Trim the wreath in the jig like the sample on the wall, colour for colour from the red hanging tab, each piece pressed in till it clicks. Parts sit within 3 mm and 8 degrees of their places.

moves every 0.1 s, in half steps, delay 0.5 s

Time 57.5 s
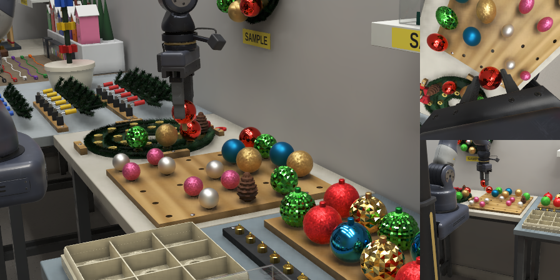C515 R482579596501600500475500403049e422460580

R423510566
R430518559
R437526552
R455532537
R475532522
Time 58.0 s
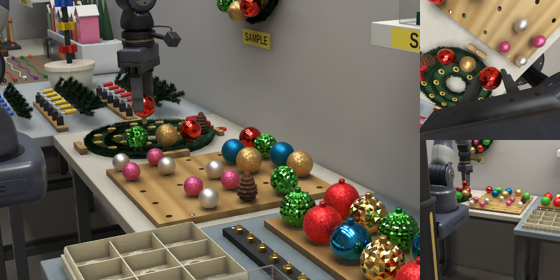C515 R460579615501600500475500403049e411458584

R491522509
R498506500
hold
hold
hold
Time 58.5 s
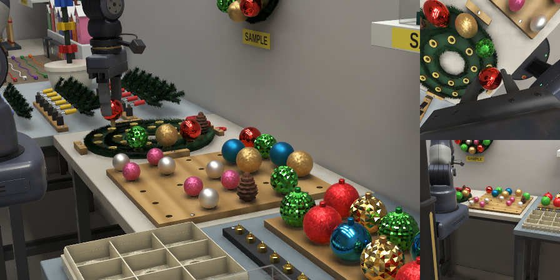C515 R444585628501600500475500403049e409458590

hold
R502500498
hold
R502500498
hold
hold
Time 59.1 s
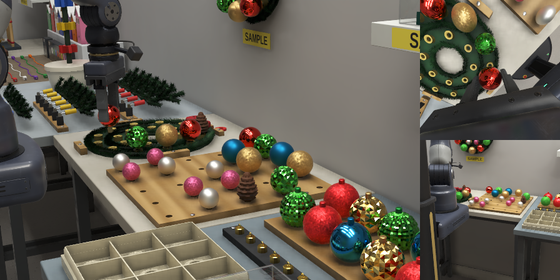C515 R443587629500600500475501403049e410459593

R500522500
R500542500
R500544498
R500534498
R500528498
R500526498
R500516500
hold
